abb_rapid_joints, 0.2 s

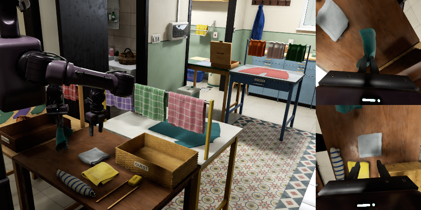R joints 75 29 -98 104 -72 -14 64, 392 -43 188, -1 12 -99, 99 15 1, 50. L joints 72 60 -107 126 -64 -27 23, 313 205 162, 4 -3 -100, -79 61 -5, 9. Torso joints 901. Base. Camera -319 -1223 839, 66 67 -34, 72 -69 3
T_ROB_R: MoveAbsJ [74.7,28.9,-97.6,104.4,-71.8,-14.2,64.3], vmax, fine, tool0;
T_ROB_R: g_MoveTo 50.3;
T_ROB_L: MoveAbsJ [72.5,60.2,-107.2,125.7,-64.3,-27.0,22.8], vmax, fine, tool0;
T_ROB_L: g_MoveTo 9.3;
Set_torso [900.7];
Set_base [0.0,0.0,0.0];

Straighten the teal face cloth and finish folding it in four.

T_ROB_R: MoveAbsJ [74.7,28.9,-97.5,104.4,-71.8,-14.2,64.4], vmax, fine, tool0;
T_ROB_L: MoveAbsJ [74.9,57.5,-104.9,125.4,-69.2,-23.6,27.0], vmax, fine, tool0;
T_ROB_L: g_MoveTo 6.5;
Set_base [0.1,-0.2,0.0];
